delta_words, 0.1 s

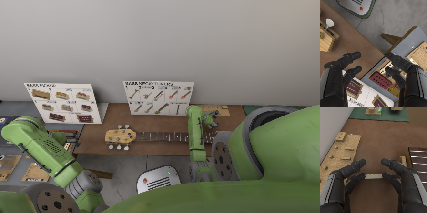R 380 741 353, 75 66 8, 12 -1 -99, 32, tips 18 -24 146, 18 24 146, -18 27 147, -18 -28 147. L -492 647 157, 0 100 0, -78 0 -63, 55, tips 19 36 147, 18 -36 147, -18 -36 147, -18 35 147. Base. Head -16 57. Camera 786, 0 84 54, 100 0 0

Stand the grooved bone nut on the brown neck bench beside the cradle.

R left 4 up 1 tipaway 1 tipright 13 open 1t500500500i500500500m500473490r500529490 L right 0 close 1i500500500m500500500r500500500 B500500500
